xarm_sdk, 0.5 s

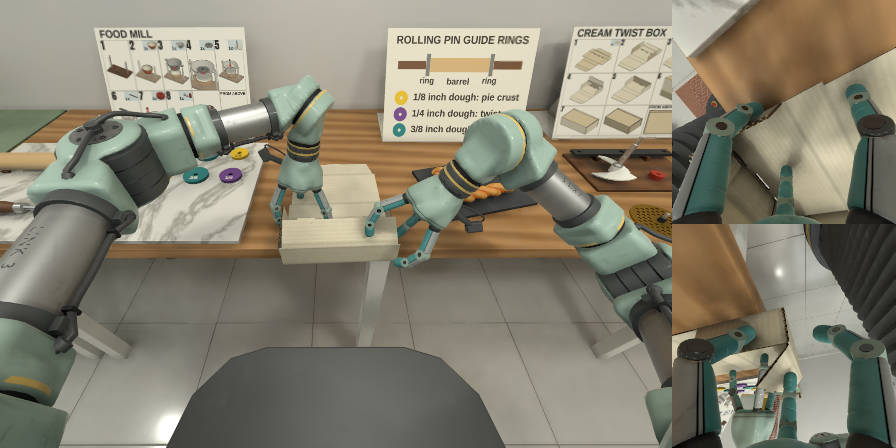R 466 -105 55, -2 53 -85, -74 56 37, 74, tips 0 -45 147, 39 23 147, -34 29 145. L 562 83 23, -10 15 -98, 100 2 -9, 118, tips 0 82 147, 32 -18 152, -73 -38 147. Base. Head 0 46. Camera 121 -2 465, 69 0 -73, 0 -100 0
right.set_servo_cartesian([466.3, -104.6, 55.0, 156.5, 22.4, -136.2])
right.set_gripper_position(442)
right.move_thumb(0.0, -45.1, 146.7)
right.move_index(38.9, 22.7, 146.7)
right.move_middle(-33.6, 29.4, 145.5)
left.set_servo_cartesian([562.1, 82.9, 23.0, -174.6, -8.9, 90.4])
left.set_gripper_position(706)
left.move_thumb(0.0, 81.9, 147.0)
left.move_index(31.9, -17.8, 152.3)
left.move_middle(-73.5, -38.0, 146.9)
base.move(0.0, 0.0, 0.0)
head.move(-0.1, 45.8)

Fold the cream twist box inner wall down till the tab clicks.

right.set_servo_cartesian([479.1, -96.0, 36.1, 166.0, 11.5, -138.9])
right.set_gripper_position(448)
right.move_thumb(0.0, -43.7, 146.4)
right.move_index(37.0, 21.8, 146.2)
right.move_middle(-42.6, 18.3, 146.7)
left.set_servo_cartesian([561.3, 83.5, 15.4, -174.3, -10.5, 90.0])
left.set_gripper_position(618)
left.move_thumb(0.0, 78.2, 148.2)
left.move_index(27.2, -15.7, 151.4)
left.move_middle(-68.0, -35.2, 149.3)
base.move(0.1, 0.1, 0.0)
